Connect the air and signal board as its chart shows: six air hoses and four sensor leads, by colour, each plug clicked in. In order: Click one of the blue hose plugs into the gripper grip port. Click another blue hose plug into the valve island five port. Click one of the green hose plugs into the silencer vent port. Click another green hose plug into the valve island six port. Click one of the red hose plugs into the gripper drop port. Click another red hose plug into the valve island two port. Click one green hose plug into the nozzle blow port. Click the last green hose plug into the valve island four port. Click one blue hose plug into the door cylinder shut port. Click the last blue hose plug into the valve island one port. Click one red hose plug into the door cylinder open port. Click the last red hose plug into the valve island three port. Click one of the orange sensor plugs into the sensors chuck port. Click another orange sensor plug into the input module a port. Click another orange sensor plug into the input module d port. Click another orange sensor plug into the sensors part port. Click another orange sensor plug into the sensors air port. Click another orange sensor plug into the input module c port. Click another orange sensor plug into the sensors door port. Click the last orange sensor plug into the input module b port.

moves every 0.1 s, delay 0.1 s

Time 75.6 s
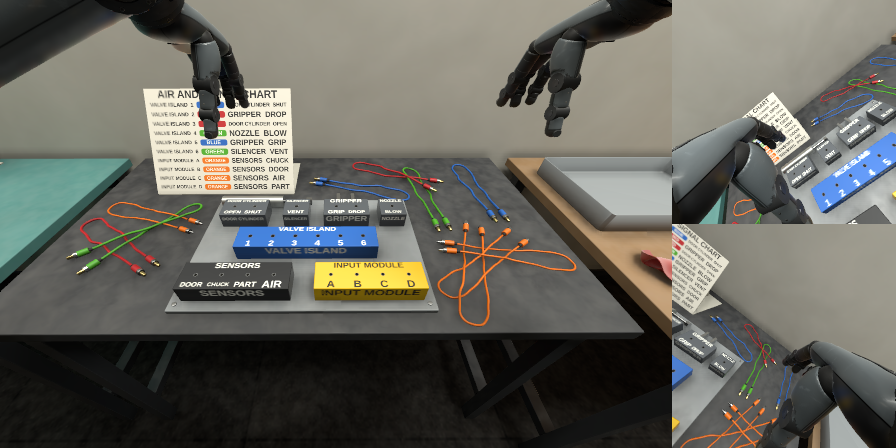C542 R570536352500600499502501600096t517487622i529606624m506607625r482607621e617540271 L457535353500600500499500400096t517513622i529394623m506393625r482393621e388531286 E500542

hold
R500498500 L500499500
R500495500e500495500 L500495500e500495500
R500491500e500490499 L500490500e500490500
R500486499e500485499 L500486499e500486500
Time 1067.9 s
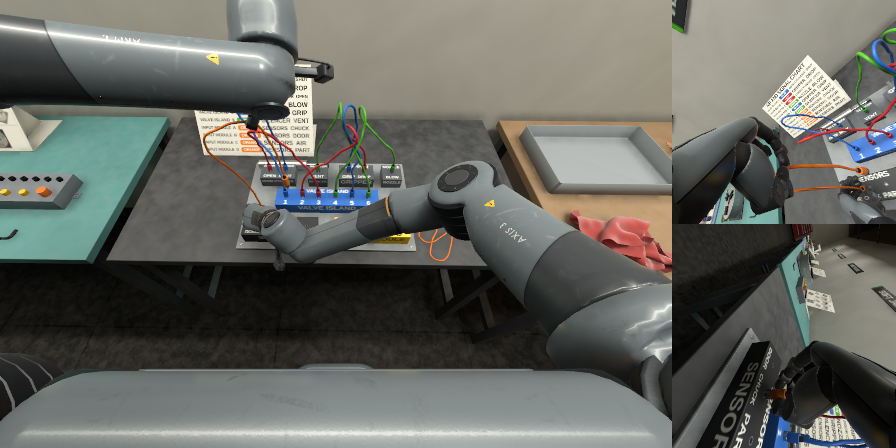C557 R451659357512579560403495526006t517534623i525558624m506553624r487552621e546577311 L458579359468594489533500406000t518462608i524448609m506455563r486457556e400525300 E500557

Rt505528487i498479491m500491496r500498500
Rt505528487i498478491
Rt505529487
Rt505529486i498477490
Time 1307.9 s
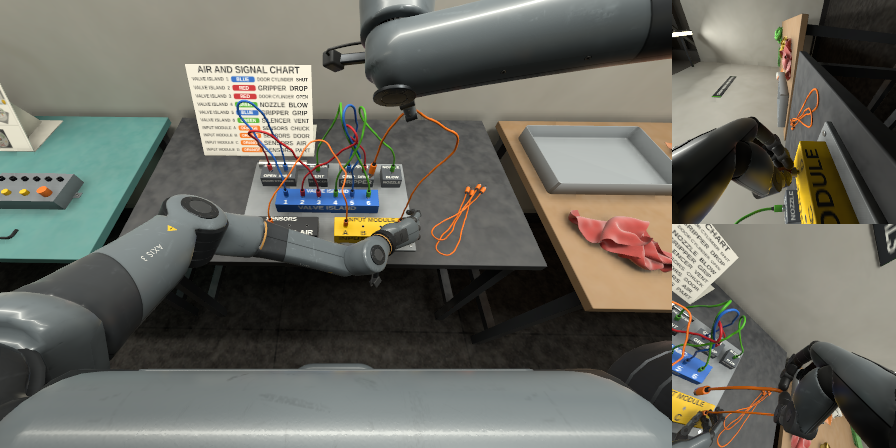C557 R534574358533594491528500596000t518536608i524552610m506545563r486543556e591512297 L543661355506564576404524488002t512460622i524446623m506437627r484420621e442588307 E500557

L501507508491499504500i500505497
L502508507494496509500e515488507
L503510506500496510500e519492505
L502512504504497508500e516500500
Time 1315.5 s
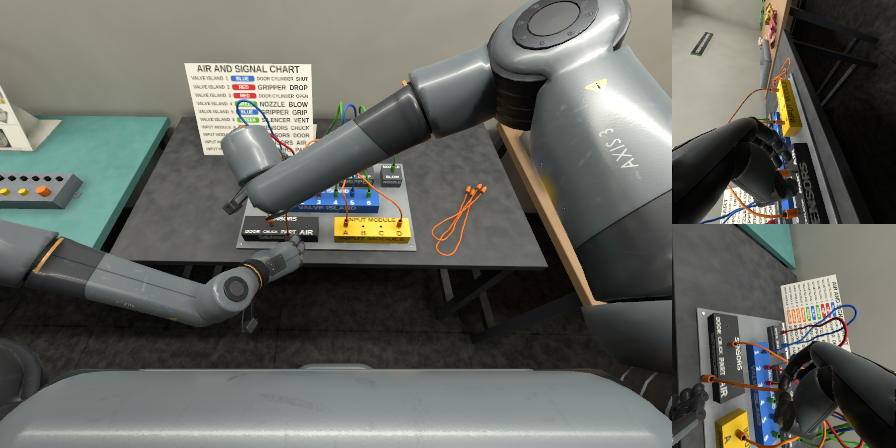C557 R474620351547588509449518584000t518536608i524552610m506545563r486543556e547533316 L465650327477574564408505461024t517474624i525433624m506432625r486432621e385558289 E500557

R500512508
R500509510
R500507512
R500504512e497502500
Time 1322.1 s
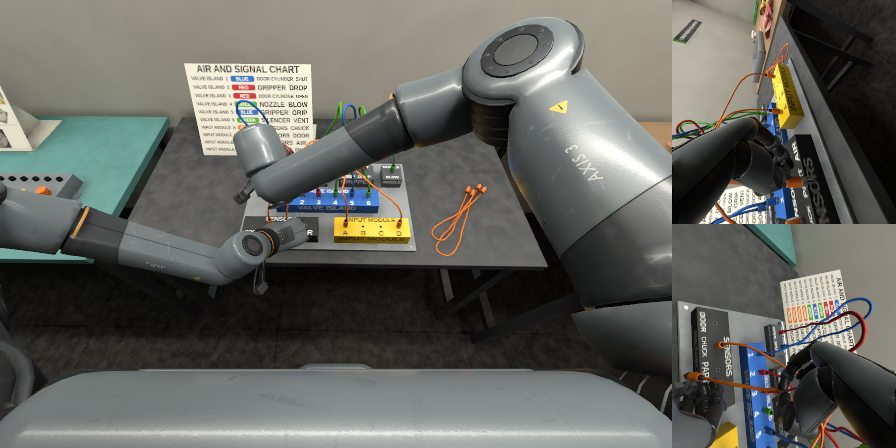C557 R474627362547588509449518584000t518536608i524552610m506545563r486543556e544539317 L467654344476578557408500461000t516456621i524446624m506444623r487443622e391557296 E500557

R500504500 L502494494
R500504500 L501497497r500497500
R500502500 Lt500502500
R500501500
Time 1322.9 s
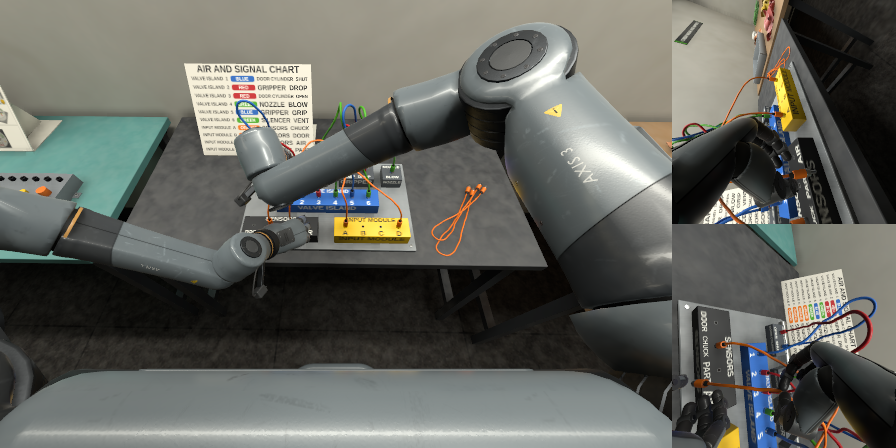C557 R474628362547588509449518584000t518536608i524552610m506545563r486543556e543540317 L467652342476578557408500461024t517473624i525433625m506433624r486433621e390555295 E500557

L499508507495500498500
L499509509494500498500
L499509509494500498500
L498509508494500498500
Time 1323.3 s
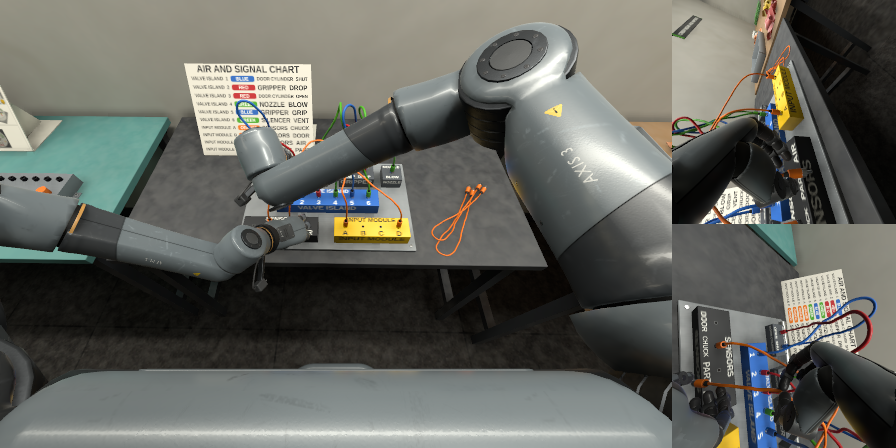C557 R474628362547588509449518584000t518536608i524552610m506545563r486543556e543540317 L467655344478583552408499461024t517473624i525433625m506433624r486433621e391556296 E500557

L498509508494500498500
L499507507496500498500
L499505505497500498500
hold
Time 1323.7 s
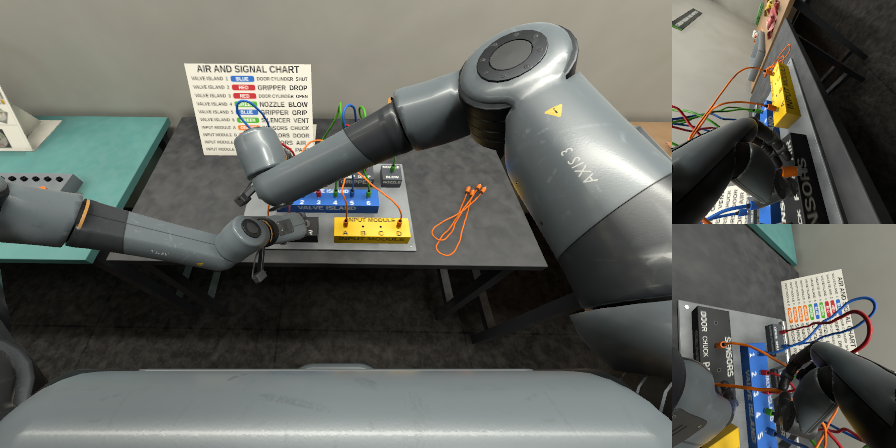C557 R474628362547588509449518584000t518536608i524552610m506545563r486543556e543540317 L466659347480587545408499461024t517473624i525433625m506433624r486433621e392557296 E500557

L500500501
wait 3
Lt500496500i500503500m500502500r500503500
Lt500494500i500505500m500505500r500506500
hold
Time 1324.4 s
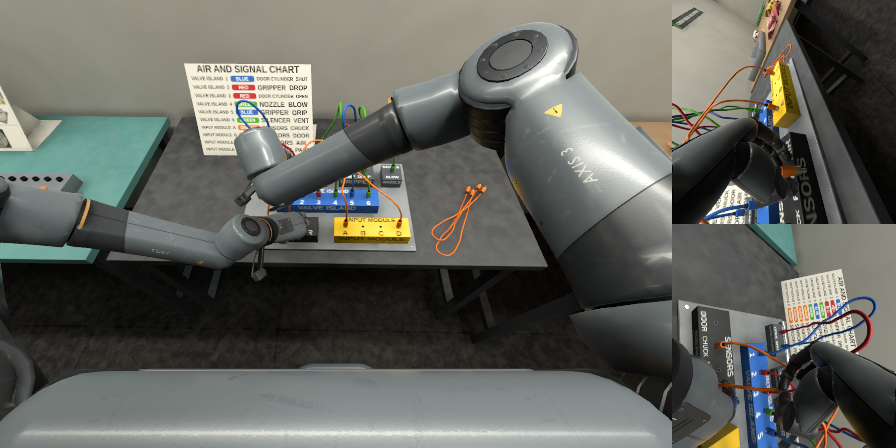C557 R474628362547588509449518584000t518536608i524552610m506545563r486543556e543540317 L466660348481587544408499461023t517473624i525433625m506433624r486433621e392557296 E500557

Lt500495500i500505500m500505500r501506500
Lt500495500i500505500m500505500r501506500
Lt500495500i500505500m500505500r501506500
Lt500499500i499505500m500501500r501506500
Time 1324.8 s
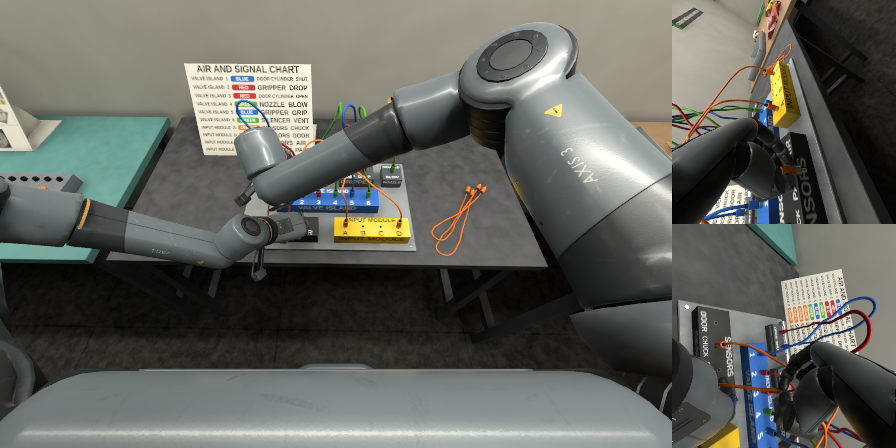C557 R474628362547588509449518584000t518536608i524552610m506545563r486543556e543540317 L466660348481587544408499461011t517467624i525439625m506439625r486441621e391557296 E500557

Lt500498499i500501499
Lt502484494i499508497m500504498
Lt504470487i499514494m500509496
Lt505462481i498520491m500512495
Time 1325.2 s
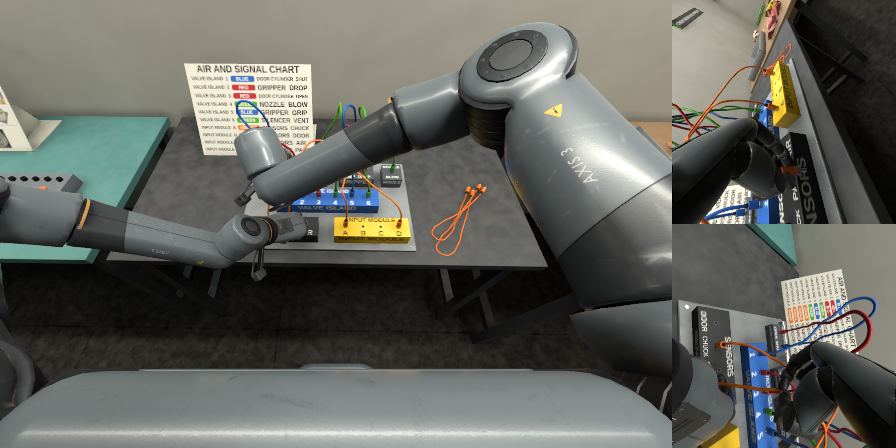C557 R474628362547588509449518584000t518536608i524552610m506545563r486543556e543540317 L466659348481587544408499461008t517465624i525442624m506440625r487446621e392557296 E500557

Lt505468484i498519491
Lt504476490i499515494m500511495
Lt504477490
hold
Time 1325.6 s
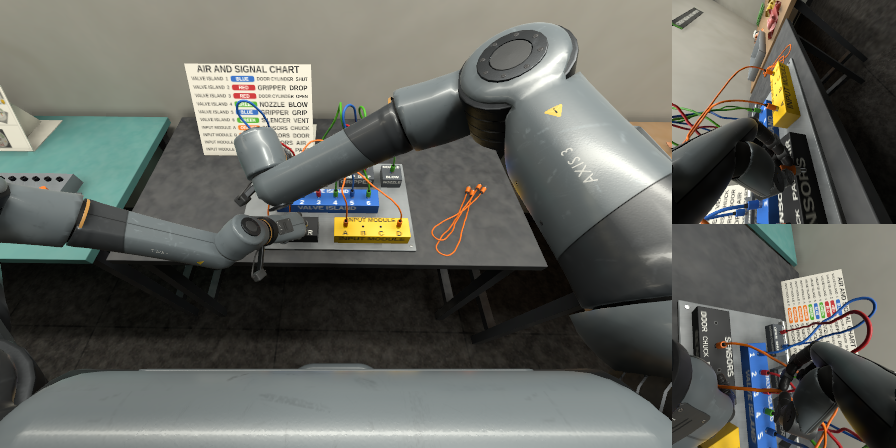C557 R474628362547588509449518584000t518536608i524552610m506545563r486543556e543540317 L466660348481588544408499461005t516462623i524442624m506439625r487447621e392557296 E500557

hold
hold
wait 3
R500493500498500502500 L500492499e501492502
R499487500495501504500 L500484499501499500500
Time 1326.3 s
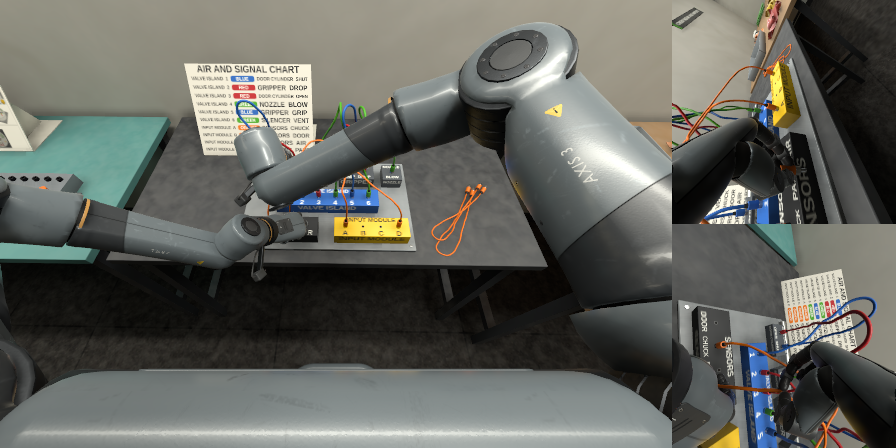C557 R474628362546588509449519584000t518536608i524552610m506545563r486543556e543540317 L466659348481588544408499461005t516462623i524442624m506439625r487447621e392557296 E500557

R499487500494501504500 L500483498504499500500t504475489i499516493m500512494
R498490501495501504500 L499486498508498500500t504477490i499515494
R497493503495501504500 L498490500511497500500
R496497505495501504500 L498494502513497500500m500511495
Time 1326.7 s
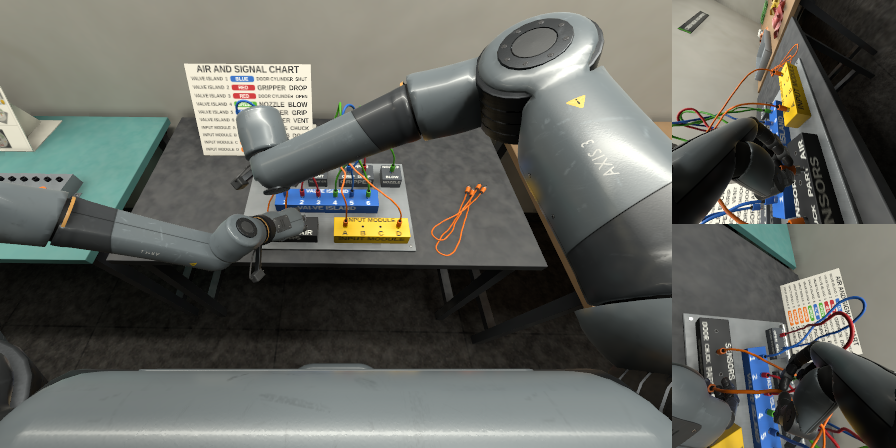C557 R472623362541591501449522583000t518536608i524552610m506545563r486543556e546538317 L466652348480583551409503459005t517462623i524442624m506439625r487447621e389554295 E500557

R495500507495501504500 L497498504514497501500e500512498
R494503508494502504500 L496500505512497501500e502511500
R493509509494502504500 L495505506508498501500
R492513509495501504500 L494509507504499500500
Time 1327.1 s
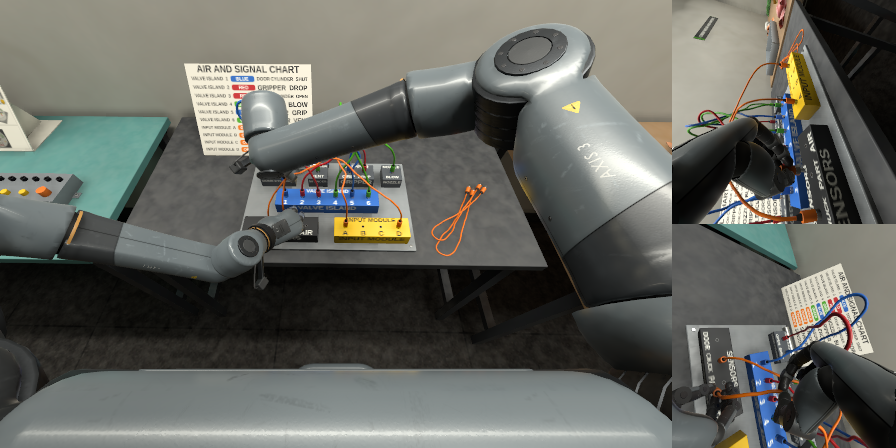C557 R470623365535593492449526582000t518536608i524552610m506545563r486543556e546540317 L464651350476573565411510456005t517462623i524442624m506439625r487447621e389558293 E500557

R494514506 L494511506502499500500
R496513503 L496512503
R499510501 L499510500
R500507500 L500508500
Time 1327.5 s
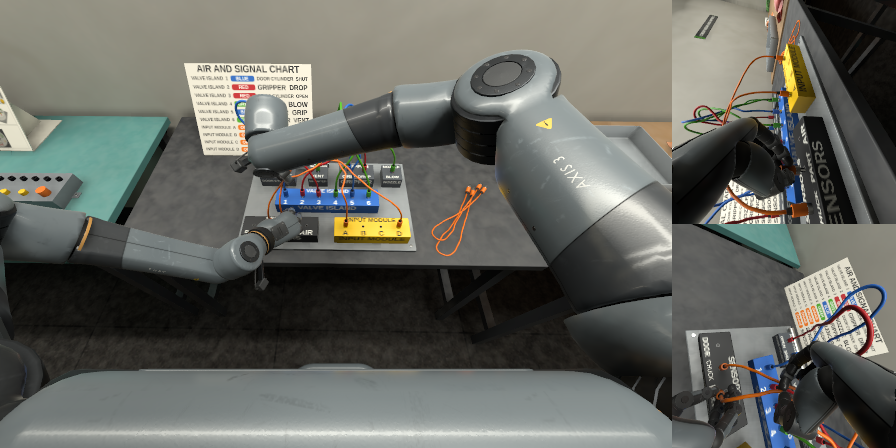C557 R468629367533594489449527582000t518536608i524552610m506545563r486543556e543545317 L462656352475571566411511455005t517462623i524442624m506439625r487447621e390562293 E500557

R501503500
R500501500 Lt504476489i499515493m500512494
Lt505472487i499517492m500513494
Lt506469484i498519491m500514493
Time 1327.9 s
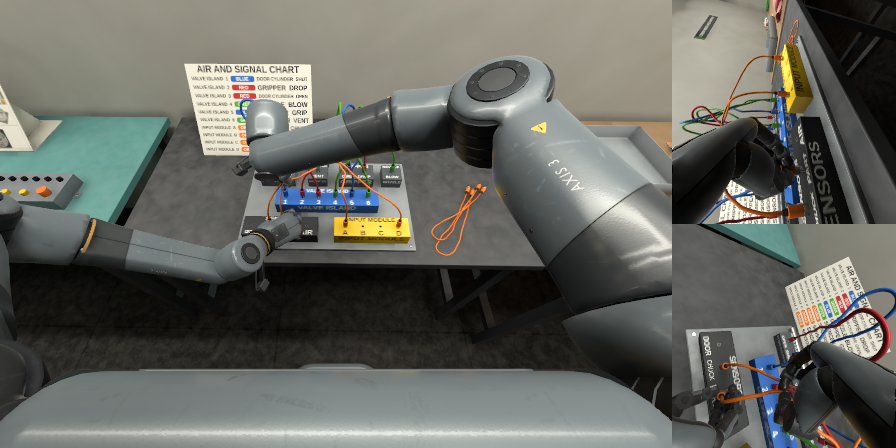C557 R467631368532594489449527582000t518536608i524552610m506545563r486543556e543547317 L462657352475570567411511456004t516462623i524443624m506440625r487447621e390564294 E500557

Lt506467483i498520491m500514493
hold
Lm500515493
hold
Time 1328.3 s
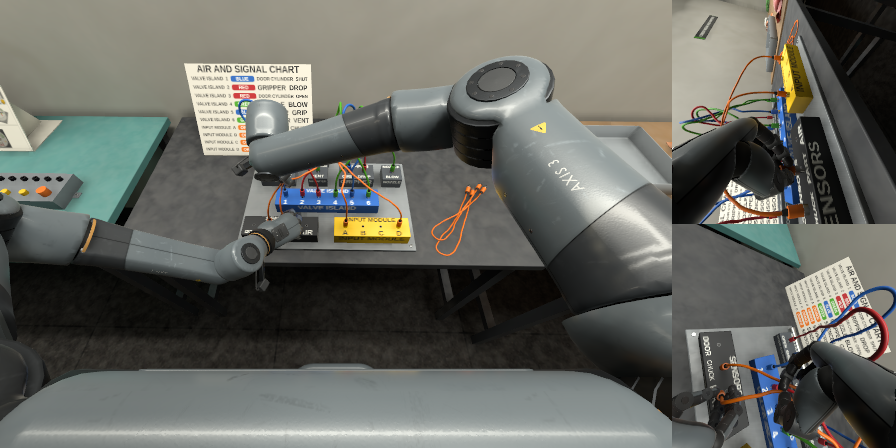C557 R467631368532594489449527582000t518536608i524552610m506545563r486543556e543547317 L462657352475570567411511456004t516462623i524443624m506439625r487447621e390564294 E500557

L499501501498501499500
L499498502496501497500
L499496505494501495500
L500497508494501494500t506470486i499517492m500514493
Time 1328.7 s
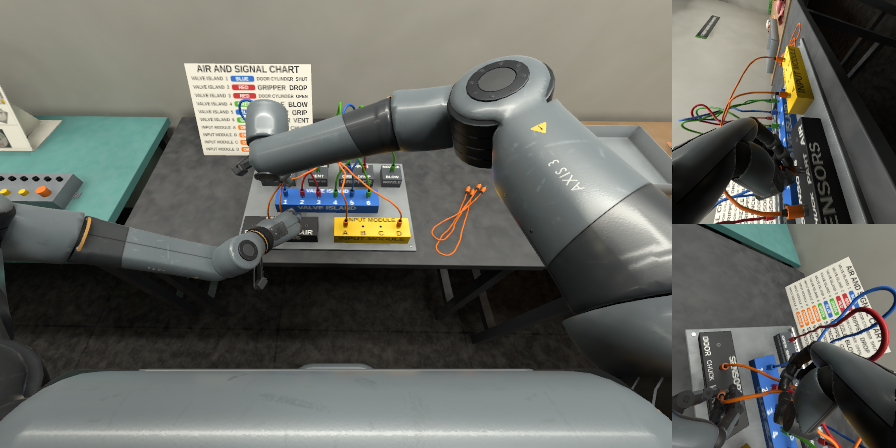C557 R467631367532594489449527582000t518536608i524552610m506545563r486543556e543547317 L462656352478574564411512456003t516462623i524444624m506439625r487447621e390563293 E500557

L500499506495501495500t505477490i499512495m500512494
L500501502t505478491
L500502501e502498503
L501502502t505477490
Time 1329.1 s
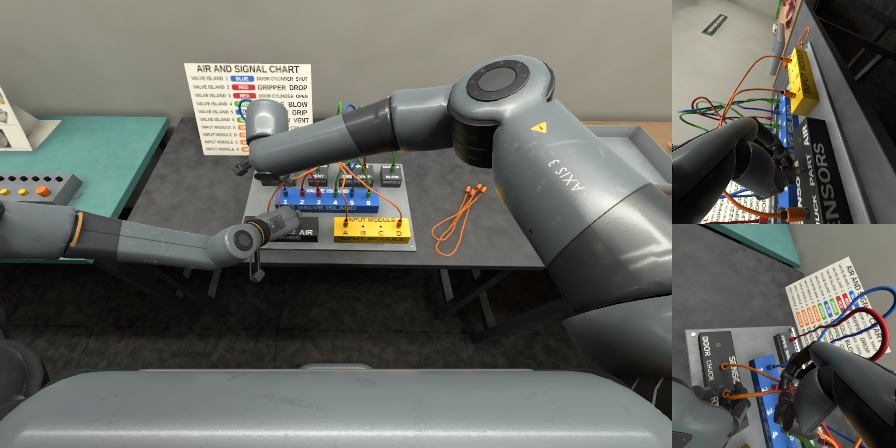C557 R467631367532594489449527582000t518536608i524552610m506545563r486543556e543547317 L462656354483578560411514456004t517463623i524444624m506440624r487447621e389561292 E500557

L501502503
L500502503t505473488i499514494m500512494
L500502504t506470486i499516493m500513494
L500502504t506467483i499518492m500514493
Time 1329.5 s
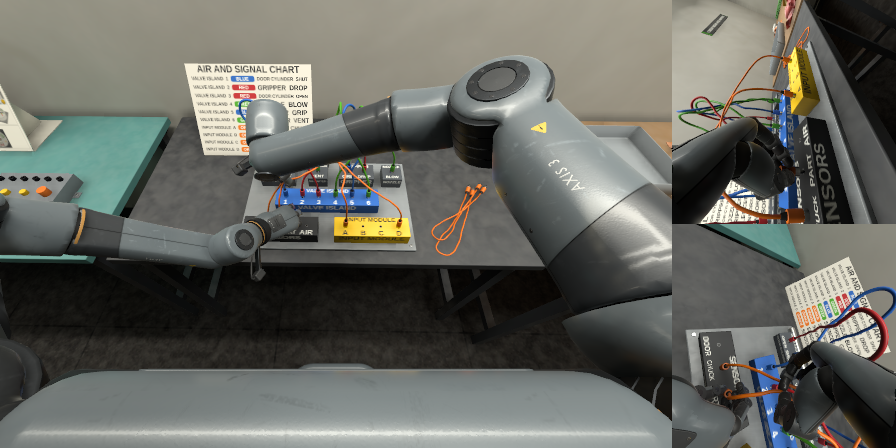C557 R467631368532594489449527582000t518536608i524552610m506545563r486543556e543547317 L463656356483578560411514456004t516463623i524444624m506440624r487447621e389561294 E500557

L501502505
L501501504t506470486i499516493
L500501503t507467484i499517492m500515493
L500503502t507467483m500515492
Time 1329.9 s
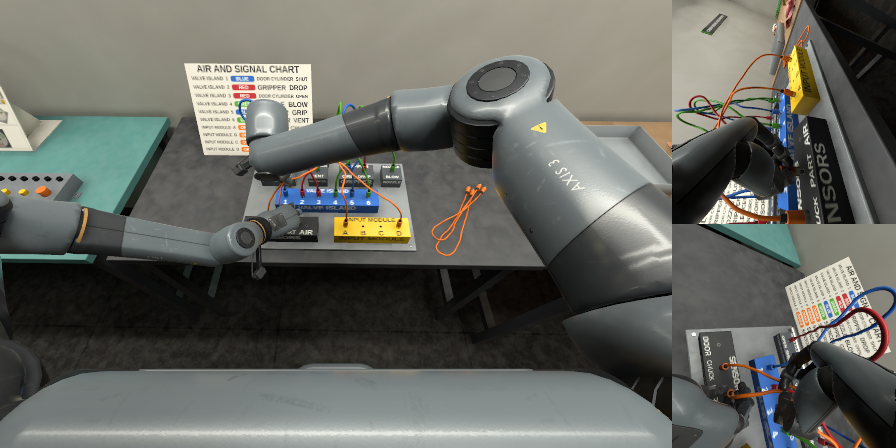C557 R467631368532594489449527582000t518536608i524552610m506545563r486543556e543547317 L463657356483578560411514456004t516462623i524444624m506440625r487447621e390561294 E500557

L500504501
L499504500
hold
L500503501
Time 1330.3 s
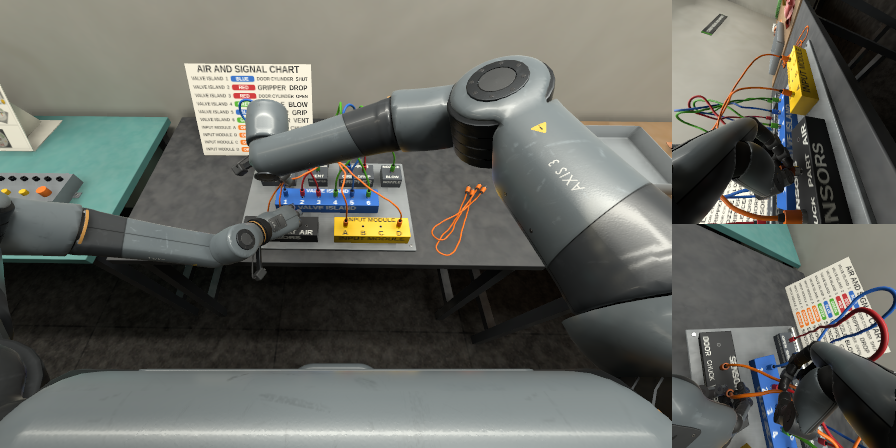C557 R467631368532594489449527582000t518536608i524552610m506545563r486543556e543547317 L463658356483578560411514456003t516462623i524444624m506440625r487447621e390562294 E500557

hold
hold
hold
Lt505480492i499511495r499493499
Lt505478491i499512494m500514492
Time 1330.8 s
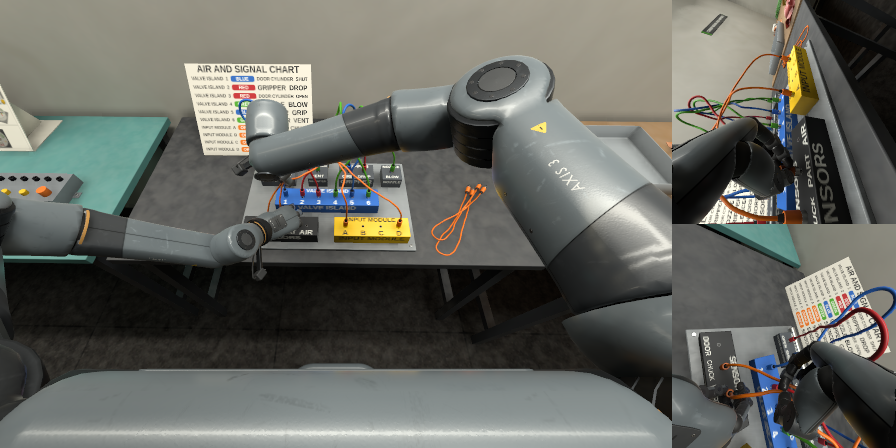C557 R467631368532594489449527582000t518536608i524552610m506545563r486543556e543547317 L463658356483578560411515456003t516462623i524444624m506439625r487447621e390562294 E500557

Lr499493499
Lm500513493r499491500
Lt504478491i499511495r499490501
Lr499489501
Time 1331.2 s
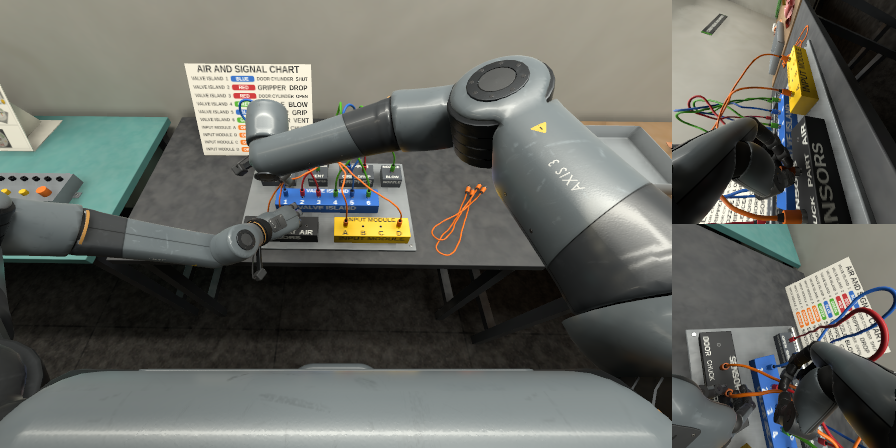C557 R467631368532594489449527582000t518536608i524552610m506545563r486543556e543547317 L463658356483578560411514456004t516463623i524445623m506440624r486438620e390562294 E500557

Lr499489501
hold
hold
L500502502498500500500
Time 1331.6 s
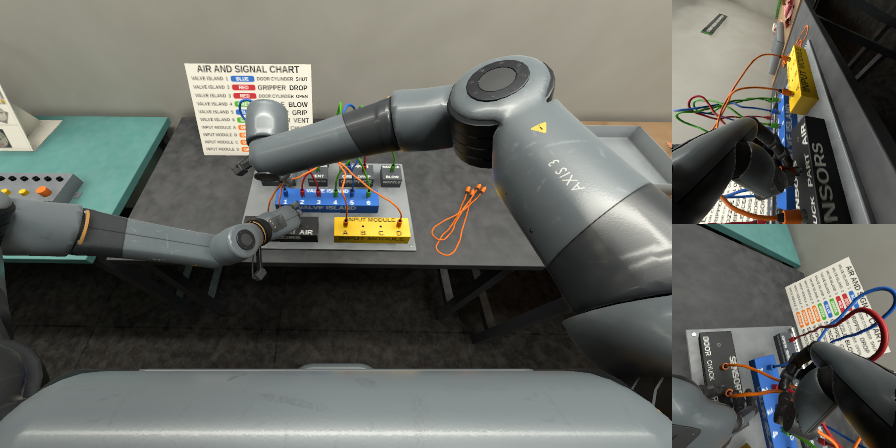C557 R467631368532594489449527582000t518536608i524552610m506545563r486543556e543547317 L463658356483578560411514456004t516463623i524445623m506440624r485425621e390562294 E500557

L499503503497500501500
L499504504494499501500
L500505504492499502500
L502506502497498505500
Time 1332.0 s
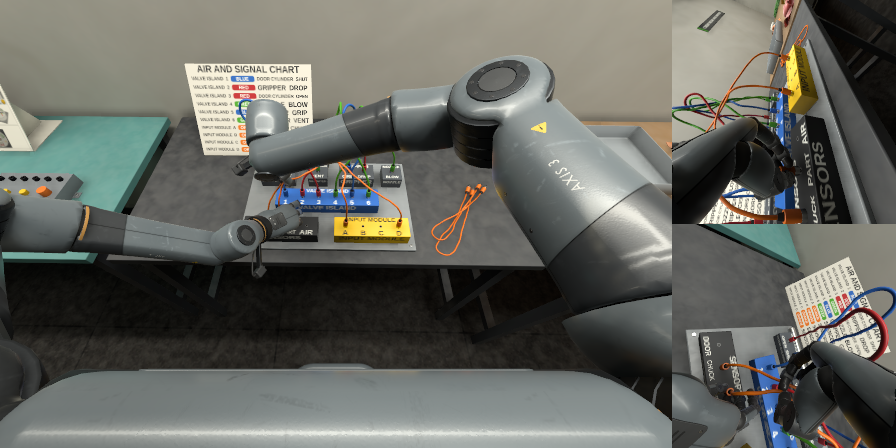C557 R467630368532594489449527582000t518536608i524552610m506545563r486543556e543547318 L463658357482581556411512455004t516463623i524445623m506441624r485424622e390561295 E500557

L502507499504498507500
L500507497508500503500
L497508496509502498500
L495508498506503493500e493512489
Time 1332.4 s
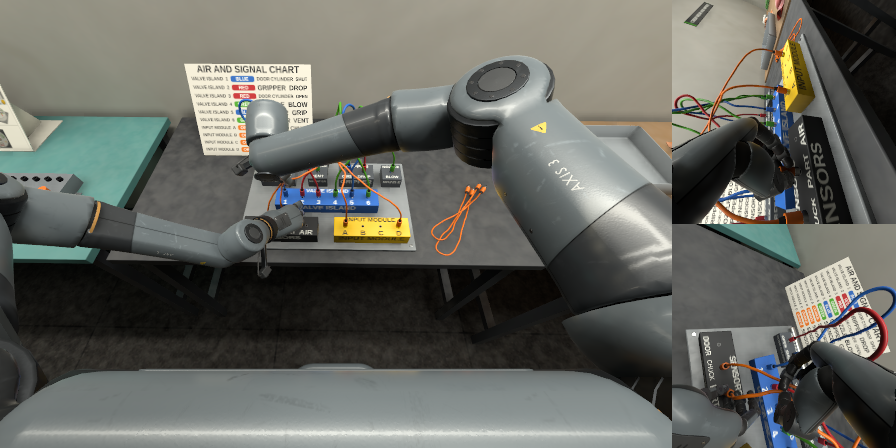C557 R467630368532594489449527582000t518536608i524552610m506545563r486543556e542547318 L463658357477578558411508454004t515463623i524445623m506440624r485423622e392561297 E500557

L493507499501504490500e493507490
L493507502494503492500
L495507504489501496500
L498508505490498502500
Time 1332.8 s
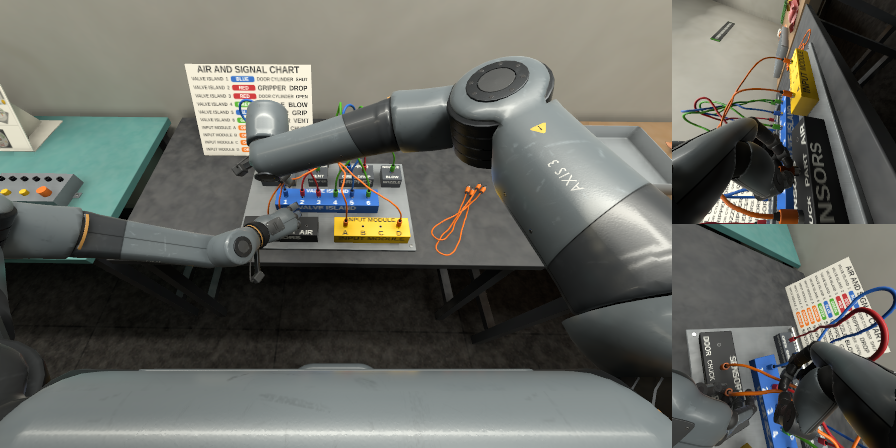C557 R467631368532594489449527582000t518536608i524552610m506545563r486543556e543547318 L462659356488578562411520459004t515463623i524445623m506440624r485423622e389563293 E500557

L501509504492497507500
L502510501497497510500
L502510500502498509500
R500501502 L499508498504500502500
